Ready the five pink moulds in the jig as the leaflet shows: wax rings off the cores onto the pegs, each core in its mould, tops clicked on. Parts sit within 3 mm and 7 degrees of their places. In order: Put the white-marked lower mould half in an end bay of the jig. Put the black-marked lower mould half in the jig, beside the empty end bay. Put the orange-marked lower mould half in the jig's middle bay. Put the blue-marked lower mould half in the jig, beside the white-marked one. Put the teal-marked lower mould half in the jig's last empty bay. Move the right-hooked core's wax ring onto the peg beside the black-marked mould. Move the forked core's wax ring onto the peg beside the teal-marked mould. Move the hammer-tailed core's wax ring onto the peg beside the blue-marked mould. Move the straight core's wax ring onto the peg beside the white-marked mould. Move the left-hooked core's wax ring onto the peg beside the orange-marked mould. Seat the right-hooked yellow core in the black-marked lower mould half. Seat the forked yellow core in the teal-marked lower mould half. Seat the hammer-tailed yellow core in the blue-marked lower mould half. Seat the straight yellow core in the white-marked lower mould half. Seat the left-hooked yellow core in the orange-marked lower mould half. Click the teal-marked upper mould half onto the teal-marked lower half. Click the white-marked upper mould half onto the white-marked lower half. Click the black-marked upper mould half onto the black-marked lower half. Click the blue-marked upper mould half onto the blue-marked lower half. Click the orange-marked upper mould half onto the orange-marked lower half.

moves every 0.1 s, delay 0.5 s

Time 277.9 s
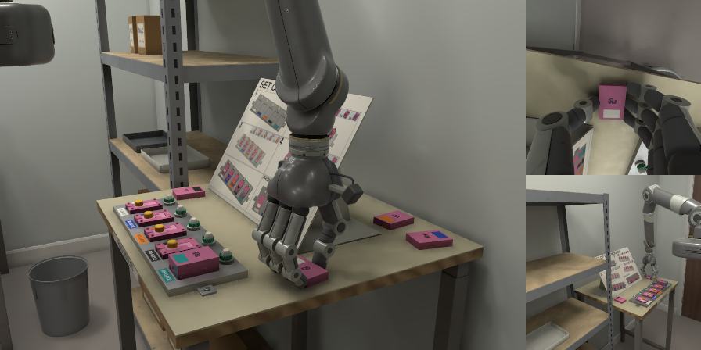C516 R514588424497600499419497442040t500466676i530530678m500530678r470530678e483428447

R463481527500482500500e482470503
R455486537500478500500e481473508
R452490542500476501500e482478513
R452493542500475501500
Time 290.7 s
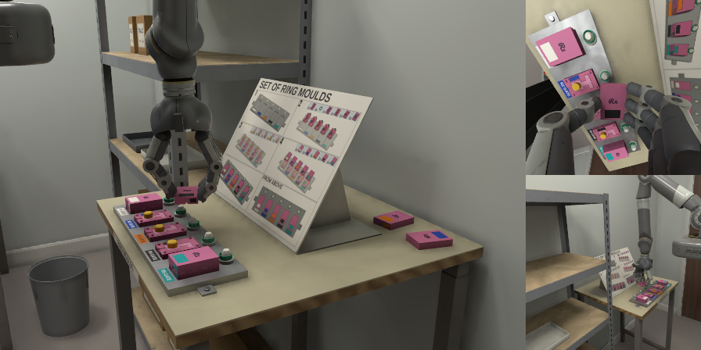C516 R462572469503600500600497492038t500468675i530530678m500530678r470530678e457404471

R496504470500531500500
R493507479500521498500e514509475
R494512487500511498500e514514487
R497512495500504499500e512514495
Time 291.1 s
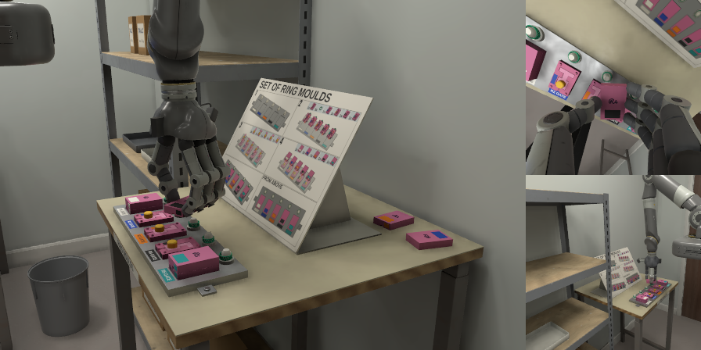C516 R464572452501600497574497433038t500468675i530530678m500530678r470530678e465404456

R499509499500501500500e508510499
R500505500e503506502
Re501502501
hold
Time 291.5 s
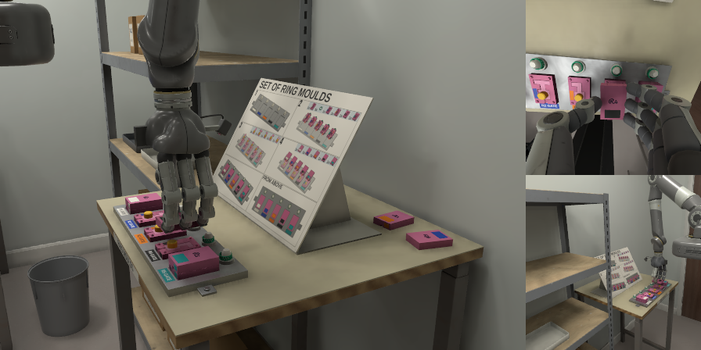C516 R462575442502600497546496411038t500468675i530530678m500530678r470530678e471408445

hold
hold
R499503499500501500500
R499507499
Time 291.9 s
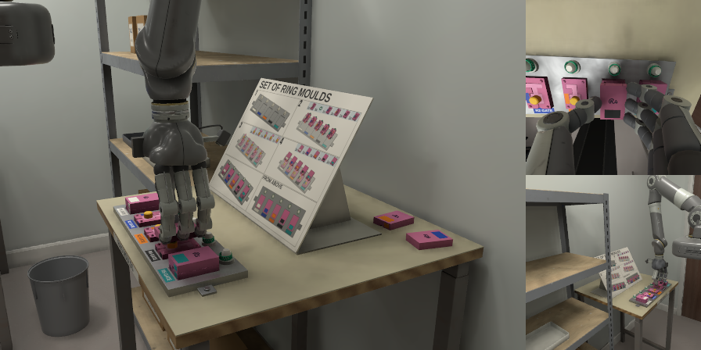C516 R462578442501600497545496411039t500468675i530530678m500530678r470530678e474411445

R500508499
R500508500
R500506500
R500503500
R500503500
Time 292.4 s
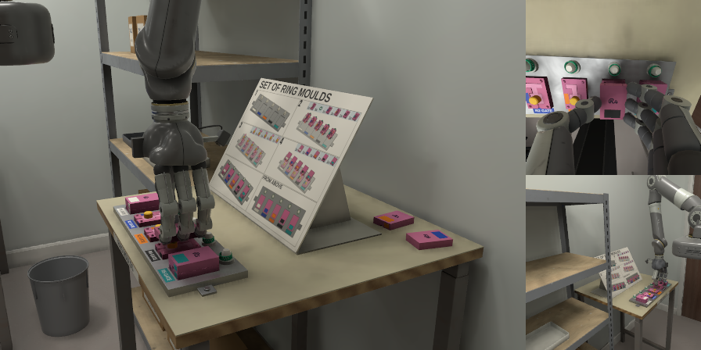C516 R462579441501600496545496411039t500467675i530530678m500530678r470530678e475413445

R500505500
R500507500
R500509500
R500510500
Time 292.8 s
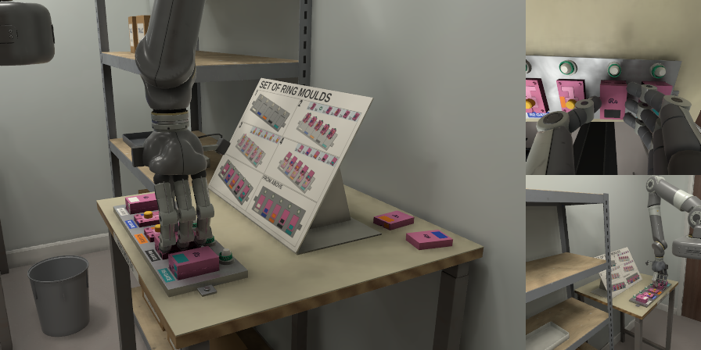C516 R462582441501600496545496411039t500467676i530530678m500530678r470530678e477415445

R500509500
hold
hold
R500505500
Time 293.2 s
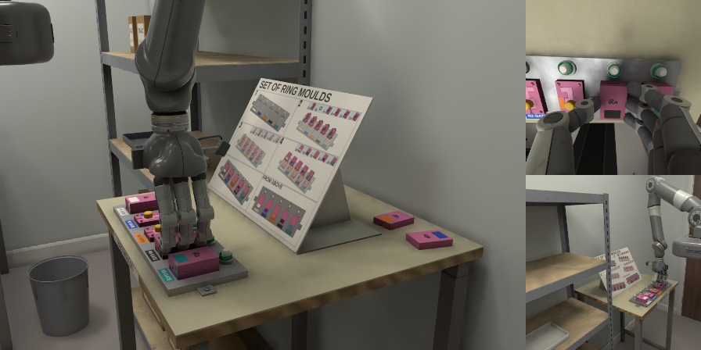C516 R462583441502600497545496411039t500467675i530530678m500530678r470530678e477417444

R500501500
R500500500
R500499500
hold
hold
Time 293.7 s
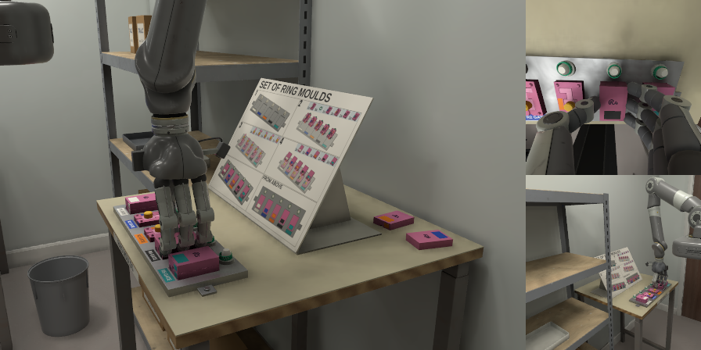C516 R462583441502600496545496411039t500467675i530530678m500530678r470530678e477417445

Rt500521493i500489497m500488497r500489497
R500499500t500507498i500496499m500496499r500496499
Rt500499500i500501500m500501500r500501500
R499499500t500498500i500502500m500502500r500502500
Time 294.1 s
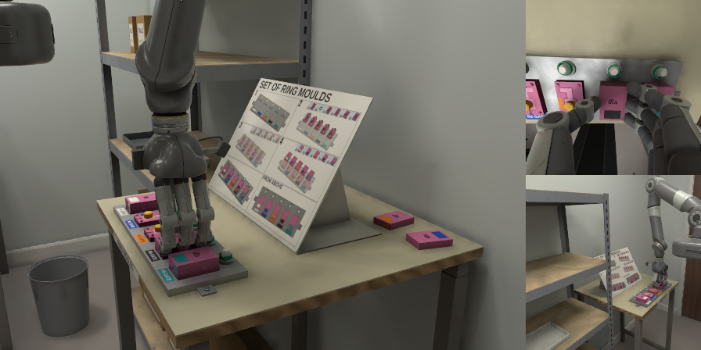C516 R462583441501600496545496411039t500467676i530530678m500530678r470530678e477416445

Rt500497500i500503500m500503500r500503500
Rt500497500i500504500m500504500r500504500
Rt500494500i500507500m500507500r500506500
Rt500496500i500505500
Rt500497500
hold
R501498500r500501500
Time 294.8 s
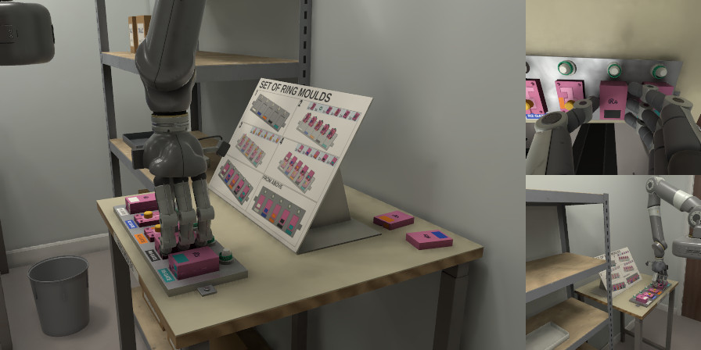C516 R462583441501600497545496411046t500464676i530533678m500533679r470533678e477416444

R501491500
R503484500500498500500
R513482498500493501500
R526482496500487501500
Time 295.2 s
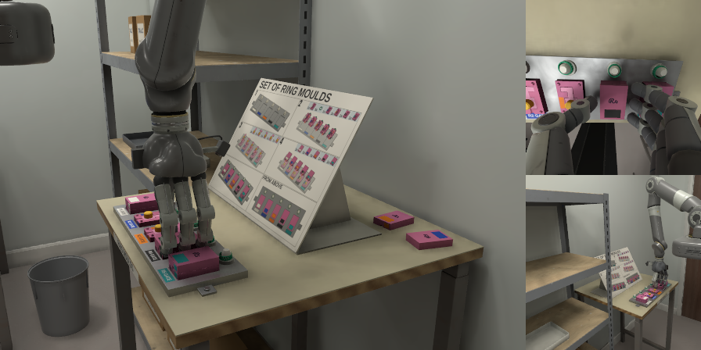C516 R462583441501600497545496411056t500460676i530538678m500539679r470538678e477416444

R543486492500477501500
R555490487500467500500
R561493484500462500500
R562495483500461500500
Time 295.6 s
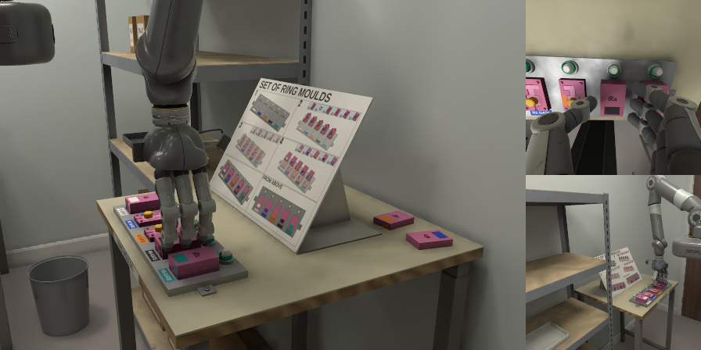C516 R463578441501600497547496412056t500459676i530538678m500539679r470539678e473409444

R562496484501460499500
R562497486501459499500
R561498491500458500500e511518458
R559499497500457500500e511523461
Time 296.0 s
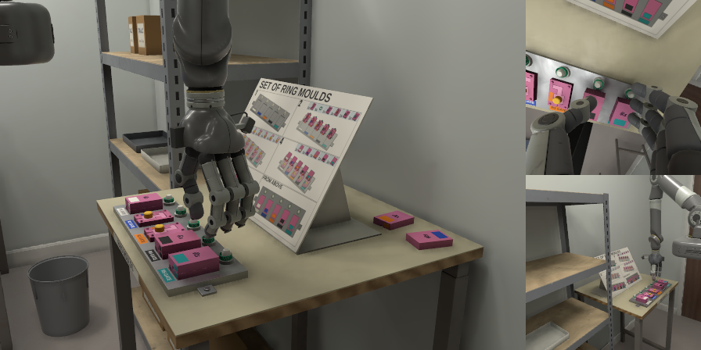C516 R483572437502600498579497438057t500459676i530538678m500539679r470539678e470405438

R557500502501457499500
R554501507501457499500
R550501511500458499500
R547501515500459499500
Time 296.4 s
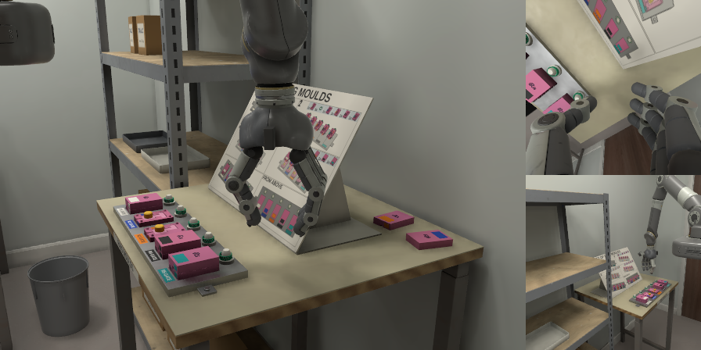C516 R511570430503600500600497497057t500459676i530539678m500539679r470539678e475410420

R545501518501460499500
R543502519501461499500e513538497
R542504523500462499500
R541505527500464499500
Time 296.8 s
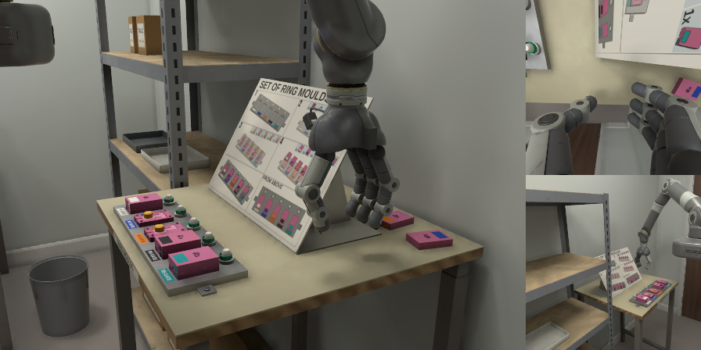C516 R536570432502600502580497560057t500459676i530539678m500539679r470539678e480424409

R539508530500467499500
R534513529500472498500
R527517524500478498500
R516518514500487499500
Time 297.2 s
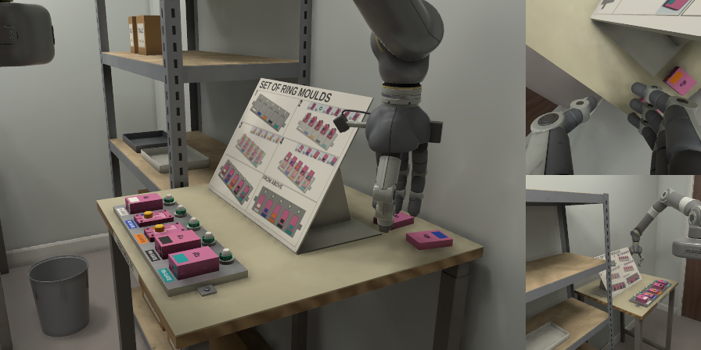C516 R556571440500600504531496595057t500459676i530539678m500539679r470539678e487441409

R507517506500495499500
R503512502
R501507500
hold
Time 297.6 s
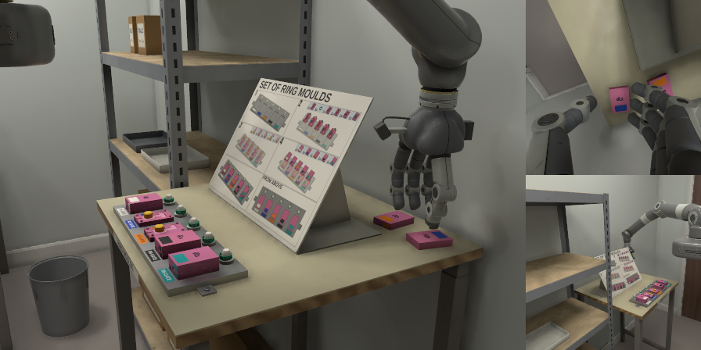C516 R572576452498600504484496599057t500459676i530539678m500539679r470539678e491461423

hold
hold
R499504500
R499509501
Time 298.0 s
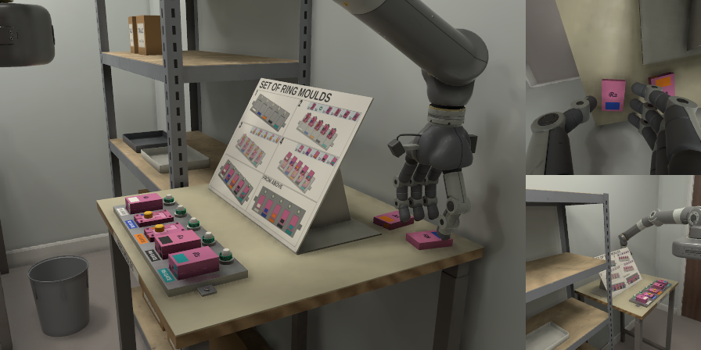C516 R575582455498600504476496597057t500459676i530539678m500539679r470539678e492469427

R499512501
R499511500
R500507500
R500504500
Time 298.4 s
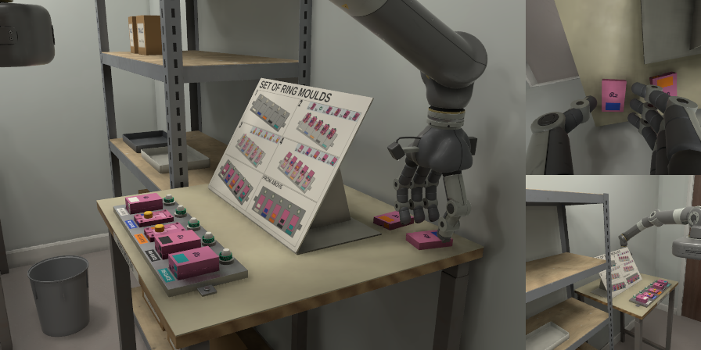C516 R575583455499600504476496597057t500459676i530539678m500539679r470539678e492469426

R500502500
hold
hold
Rt500505500i500495500m500494499r500495500
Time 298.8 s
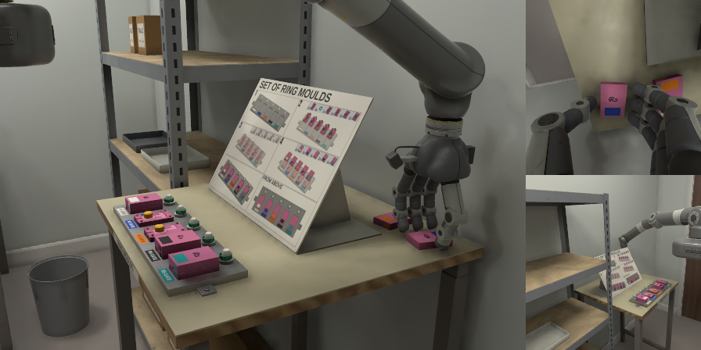C516 R575587455499600504476496597057t500459676i530539678m500539679r470539678e491473427

hold
R500500501500500500500i500495500r500495500
Rt500505500i500495500m500495500r500495500
Rt500505500i500495500r500495500
Ri500495500m500496500r500495500
